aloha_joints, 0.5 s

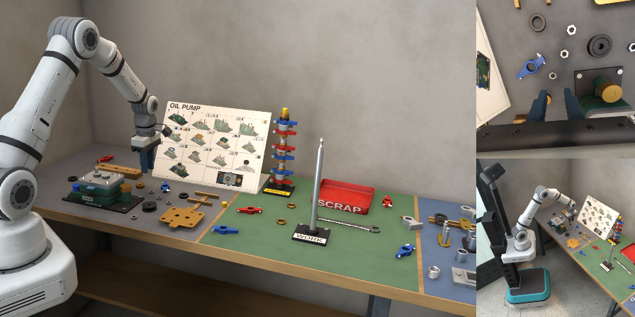R joints -28 37 97 1 46 -90, 558 268 899, 1 1 -100, -88 -47 -1, 28. Torso joints 483. Base. Camera -112 -967 1459, 62 70 -35, 76 -65 3
[-0.491, 0.643, 1.691, 0.009, 0.797, -1.576, 0.25, 0.483, 0.000, 0.000, 0.000]

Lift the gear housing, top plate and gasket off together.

[-0.660, 0.471, 1.876, 0.004, 0.795, -1.422, 0.25, 0.483, 0.000, 0.000, 0.000]
